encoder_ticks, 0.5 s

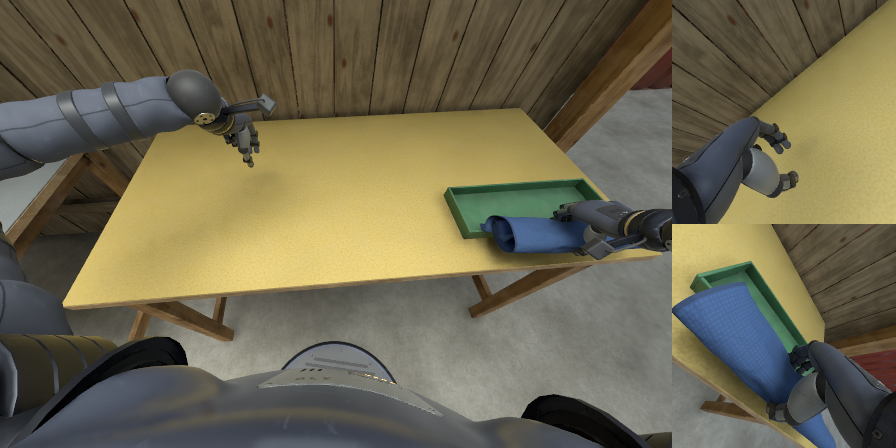R joints 78 96 -91 119 -124 45 -161, 457 -474 867, 9 -30 -95, 97 23 2, 57, tips 17 13 124, 21 85 125, 4 85 126, -13 87 122, -28 80 109. L joints 97 61 -97 113 59 -74 70, 558 276 933, 0 0 -100, -98 -21 0, 34, tips 15 -22 125, 24 -72 125, 6 -72 125, -10 -40 66, -21 -39 59. Torso joints 617. Base. Camera 122 8 1316, 56 7 -83, 13 -99 0
2940,3143,1012,3401,633,2563,211,57,17,13,124,21,85,125,4,85,126,-13,87,122,-28,80,109,3155,2738,947,3338,2715,1211,2846,34,15,-22,125,24,-72,125,6,-72,125,-10,-40,66,-21,-39,59,617,0,0,2048

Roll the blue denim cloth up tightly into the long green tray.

2937,2996,1042,3279,643,2611,212,43,17,34,121,20,72,125,4,76,125,-12,84,121,-27,80,109,3155,2739,947,3340,2715,1211,2845,35,15,-22,124,23,-72,125,7,-72,125,-10,-40,66,-21,-39,59,617,0,0,2048
